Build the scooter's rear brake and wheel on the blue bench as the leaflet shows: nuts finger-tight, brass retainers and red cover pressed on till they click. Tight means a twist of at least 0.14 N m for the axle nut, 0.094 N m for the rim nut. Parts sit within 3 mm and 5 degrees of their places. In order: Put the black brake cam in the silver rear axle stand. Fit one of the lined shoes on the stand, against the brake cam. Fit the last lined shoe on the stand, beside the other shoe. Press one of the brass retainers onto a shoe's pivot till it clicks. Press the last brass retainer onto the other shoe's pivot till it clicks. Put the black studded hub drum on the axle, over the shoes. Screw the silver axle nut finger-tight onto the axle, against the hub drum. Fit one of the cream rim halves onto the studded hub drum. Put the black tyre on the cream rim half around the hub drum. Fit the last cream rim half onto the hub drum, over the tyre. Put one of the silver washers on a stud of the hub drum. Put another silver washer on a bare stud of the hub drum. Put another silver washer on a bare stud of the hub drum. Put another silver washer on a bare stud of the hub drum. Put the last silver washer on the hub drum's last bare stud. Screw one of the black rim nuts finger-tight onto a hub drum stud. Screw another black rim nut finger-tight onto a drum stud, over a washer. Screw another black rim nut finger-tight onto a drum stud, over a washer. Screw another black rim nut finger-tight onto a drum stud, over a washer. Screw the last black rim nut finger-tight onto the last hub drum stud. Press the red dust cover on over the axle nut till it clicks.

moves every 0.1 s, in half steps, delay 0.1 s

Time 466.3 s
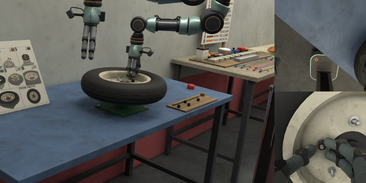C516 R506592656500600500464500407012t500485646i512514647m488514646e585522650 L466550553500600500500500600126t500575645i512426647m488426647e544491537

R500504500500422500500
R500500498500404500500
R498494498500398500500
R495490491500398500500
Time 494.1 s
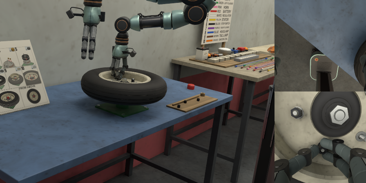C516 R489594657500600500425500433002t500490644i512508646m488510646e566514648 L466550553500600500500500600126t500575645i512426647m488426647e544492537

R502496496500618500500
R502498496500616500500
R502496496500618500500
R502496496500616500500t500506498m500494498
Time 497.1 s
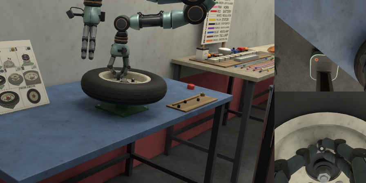C516 R488592656500600500575500566008t500487645i512511646m488512646e566514648 L466550553500600500500500600126t500575645i512426647m488426647e544492537

R506496497500382500500t500499500i500502500m500501500
R506496499500382500500
R506498499500382500500
R506498501500380500500
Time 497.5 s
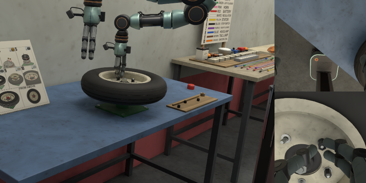C516 R488591656499600500502500600010t500486645i512513646m488513646e567515648 L466550553500600500500500600126t500575645i512426647m488426647e544492537

R506498501500382500500
R506496501500382500500
R504496500500384500500
R504498500502382500500
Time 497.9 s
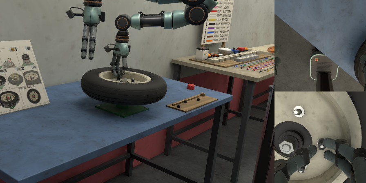C516 R489591656500600500427500568010t500486645i512513646m488513646e567515648 L466550553500600500500500600126t500575645i512426647m488426647e544492537

R504498502502382500500
R504498500500380500500
R502496502500384500500
R502496502500382500500
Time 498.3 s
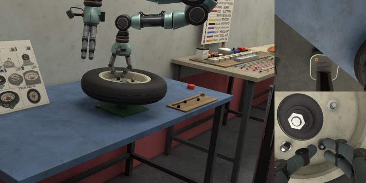C516 R489592657500600500400500491010t500486645i512513646m488513646e567515648 L466550553500600500500500600126t500575645i512426647m488426647e544492537

R502498502500380500500
R502498502500382500500
R500498502500382500500
R498496500500382500500
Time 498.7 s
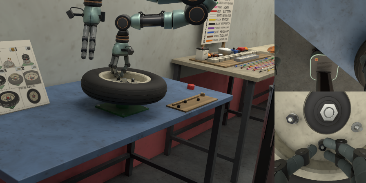C516 R489592657500600500440500420010t500486645i512513646m488513646e567514649 L466550553500600500500500600126t500575645i512426647m488426647e544492537

R498496498500382500500
R498496498502382502500
R500498498502382502500
R500498498500382500500
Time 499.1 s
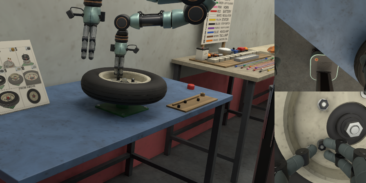C516 R488592657499600500519500402010t500486645i512513646m488513646e566514649 L466550553500600500500500600126t500575645i512426647m488426647e544492537

R500498498500382500500
R500500496500384500500
R500504496502392500500
R500508496502428500500
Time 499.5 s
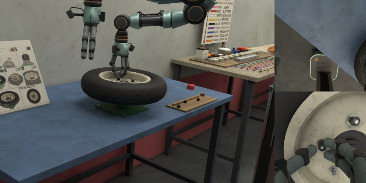C516 R488592657500600500586500448010t500486645i512513646m488513646e565514648 L466550553500600500500500600126t500575645i512426647m488426647e544492537

R502512498500470500500t500503500i500497500m500497500
R504508498t500503499i500499499m500498499
Rt500507497i500495498m500495498
Rt500508497i500495498m500494498
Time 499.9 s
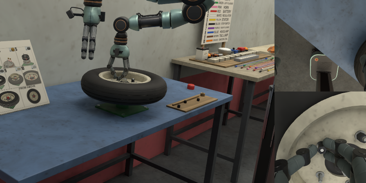C516 R488594657500600500595500469007t500488645i512511646m488512646e564513648 L466550553500600500500500600126t500575645i512426647m488426647e544492537

Rm500494498
hold
Rt500507497i500496499m500494498
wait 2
R504498500500546500500
R504498500500594500500
R506496501500618500500t500508497i500495499m500494498
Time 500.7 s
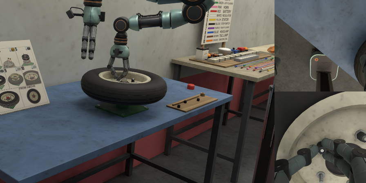C516 R488594657500600500587500450003t500489644i512510645m488510646e564513648 L466550553500600500500500600126t500575645i512426647m488426647e544492537

R506496501500618500500t500508497i500495498
R506496501500616500500t500509496i500495498m500494498
R506496499500620500500m500493497
R506496499500620500500t500509496i500494498
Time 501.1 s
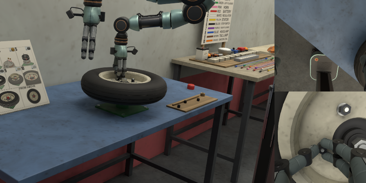C516 R488594658500600500521500402001t500491644i512508645m488509646e565514648 L466550553500600500500500600126t500575645i512426647m488426647e544492538

R506496499500618500500
R506496497500616500500m500494498
R506496497500618500500t500508497
R504496496500618500500t500507497i500495498
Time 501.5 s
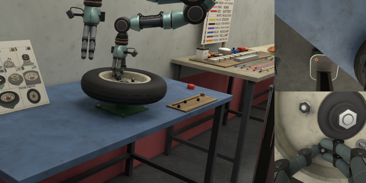C516 R489594657500600500441500419001t500491644i512508645m488509646e566514648 L466550553500600500500500600126t500575645i512426647m488426647e544492537

R504496496500616500500
R503498494500616500500t500506497i500496498m500495498
R502498496500616502500t500505498
R502496496500620502500i500497499m500496499
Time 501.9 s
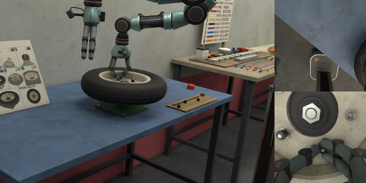C516 R489595657500600500401500490001t500491644i512508645m488509646e566514648 L466550553500600500500500600126t500575645i512426647m488426647e544492537

R500496496500618500500t500505498
R500498496500616500500
R500498496500618500500
R500498498500616500500t500504498m500497499
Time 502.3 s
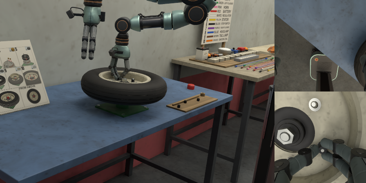C516 R489594656499600500426500568001t500490645i512509646m488509646e566514648 L466550553500600500500500600126t500575645i512426647m488426647e544492537

R500498498500616500500t500504499i500498499
R500498500500616500500t500503499m500498499
R500498500500618500500
R500498500500618500500
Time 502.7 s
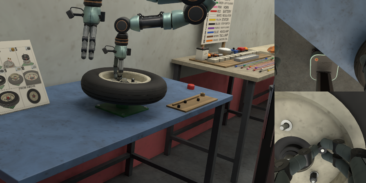C516 R488595656500600500500500600002t500490645i512509645m488509646e565514647 L466550553500600500500500600126t500575645i512426647m488426647e544492537

R500498500500620500500t500503499i500499500m500499500
R502498502500616500500
R502498502500616500500
R502498502500616500500m500498499
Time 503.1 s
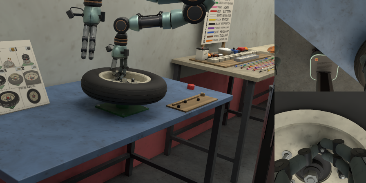C516 R488595656500600500574500567002t500489645i512509646m488509646e564513648 L466550553500600500500500600126t500575645i512426647m488426647e544492537

R502498502500612500500t500502499i500500499m500499499
R504498500500572500500t500501500i500500499m500499500
R504496500500530500500t500499500i500501500m500501500
R504496498500506500500t500498500i500502500m500502500
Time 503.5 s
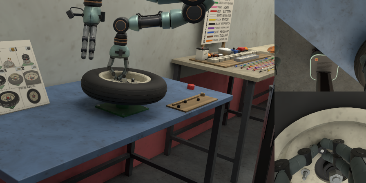C516 R488595657500600500599500510003t500489645i512509645m488510646e564513648 L466550553500600500500500600126t500575645i512426647m488426647e544492537

Rt500498500i500503501m500503500
R502498498
hold
hold
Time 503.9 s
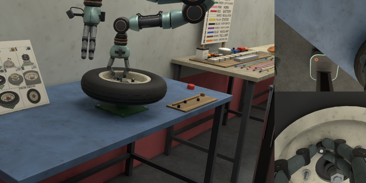C516 R488595657500600500600500509008t500487646i512512646m488512646e564513648 L466550553500600500500500600126t500575645i512426647m488426647e544492537

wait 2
R502490498500454502500t500499500i500501500
R502482496500408502500
R504482496502384500500
R506486497502384500500
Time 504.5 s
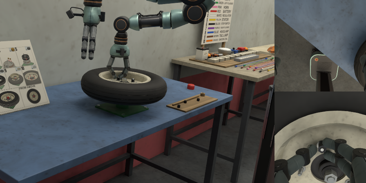C516 R488593656499600500588501548009t500486646i512512646m488513646e565514648 L466550553500600500500500600126t500575645i512426647m488426647e544492537

R506492497500382500500
R504496496500382500500
R504498498500380500500i500501501
R506498499500380500500
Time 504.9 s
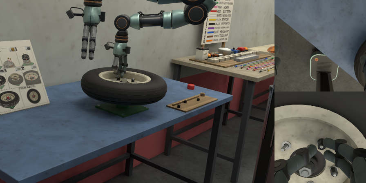C516 R488592656500600500522500597010t500486646i512512646m488513646e566514648 L466550553500600500500500600126t500575645i512426647m488426647e544492537

R506496501500384500500m500501500
R506496499500382500500
R506498501502382500500
R506498501502380500500
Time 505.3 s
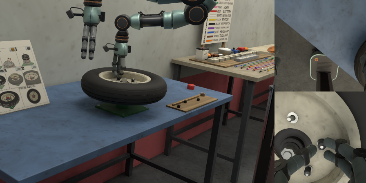C516 R489592656500600500443500582011t500486646i512514647m488513646e567515648 L466550553500600500500500600126t500575645i512426647m488426647e544492537

R504498500500382500500
R504498502500380500500
R502498502500384500500
R502496502500382500500
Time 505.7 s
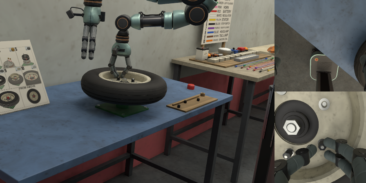C516 R489592657500600500401500511011t500486646i512514647m488513646e567515648 L466550553500600500500500600126t500575645i512426647m488426647e544492537

R502496502500384500500
R502498502500384500500
R502498500500380500500
R500496500500384500500
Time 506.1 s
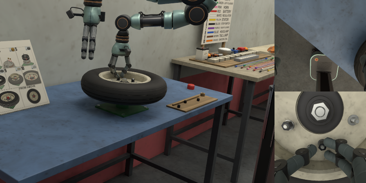C516 R489592657500600500425500434011t500486646i512514647m488513646e567515649 L466550553500600500500500600126t500575645i512426647m488426647e544492537

R500496500502384500500
R498496500502382500500
R498498498500384500500
R498498498500382500500
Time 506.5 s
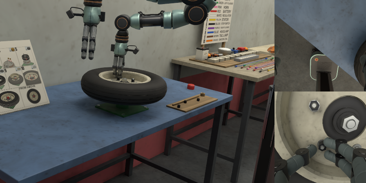C516 R488592657500600500499500400011t500486646i512514647m488513646e566514649 L466550553500600500500500600126t500575645i512426647m488426647e544492537

R500498498500382500500
R500496498500380502500
R500500496500382502500
R500504496500390500500
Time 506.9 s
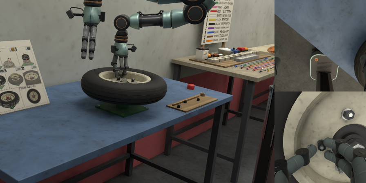C516 R488592657499600500574500432011t500486646i512514647m488513646e566514649 L466550553500600500500500600126t500575645i512426647m488426647e544492537

R500510496500428500500
R502512498t500503500i500496500m500497500
R504508498t500504499i500497499m500498500
R502500498502500500500t500503500m500497501
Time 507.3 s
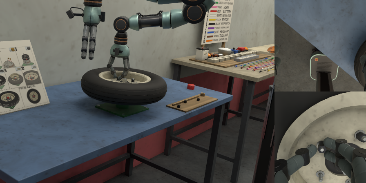C516 R488594657500600500595500468009t500487646i512512647m488513646e564513648 L466550553500600500500500600126t500575645i512426647m488426647e544492537

Rt500503498i500497498m500498499
Rt500508496i500493497m500494497
Rt500511495i500491497m500492496
Rt500511495
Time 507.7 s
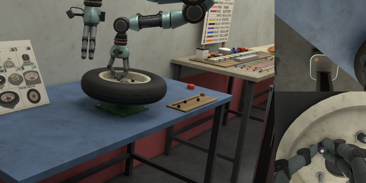C516 R488595657500600500595500469005t500489645i512510646m488511646e564513648 L466550553500600500500500600126t500575645i512426647m488426647e544492537

Rm500492497
Rt500511495m500491496
Ri500497499
hold
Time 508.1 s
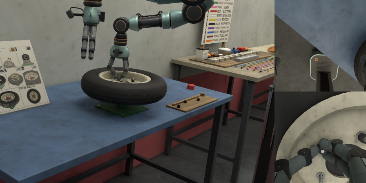C516 R487595657500600500595500468002t500490644i512506645m488511646e564513648 L466550553500600500500500600126t500575645i512426647m488426647e544492537

R504496498500508500500t500510496
R504496498500546500500
R506496501500590500500
R506496501500614500500t500509496i500498499m500492497
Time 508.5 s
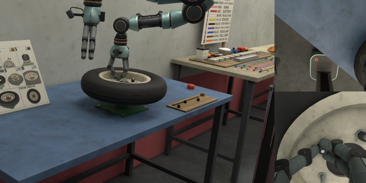C516 R487595657500600500586500449001t500490645i512507645m488510646e564513648 L466550553500600500500500600126t500575645i512426647m488426647e544492537

R506496499500618502500
R506496499500616502500t500507497i500496499m500495499
R508496499500616500500t500506498i500497499m500496499
R506496497498618500500t500505498m500497499
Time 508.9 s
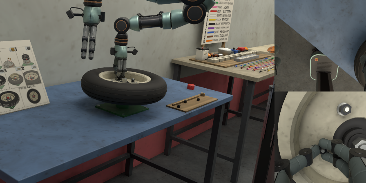C516 R488595658499600500521500402000t500491644i512506645m488509645e565514648 L466550554500600500500500600126t500575645i512426647m488426647e544492537

R506496497500618500500t500505498i500499499
R506498497500618500500t500504498i500499500m500498499
R504498496500618500500t500503499i500501500m500498499
R504496496500616500500t500502499
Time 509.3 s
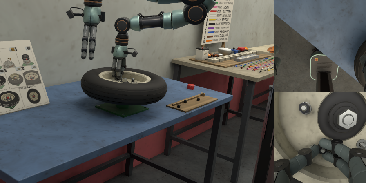C516 R489595657500600500441500419001t500490645i512507645m488510646e566514648 L466550553500600500500500600126t500575645i512426647m488426647e544492537

R502496496500616500500
R502498496500618502500
R500498496500618502500t500503499i500499500
R500498496500616500500t500504498m500497499
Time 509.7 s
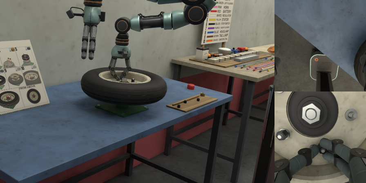C516 R489595657500600500401500490002t500490645i512507645m488511646e566514648 L466550553500600500500500600126t500575645i512426647m488426647e544491537

R500496496500618500500t500505498i500498500m500496499
R500496498500618500500
R500498498500618500500
R500498498500616500500t500504499i500499500m500497499
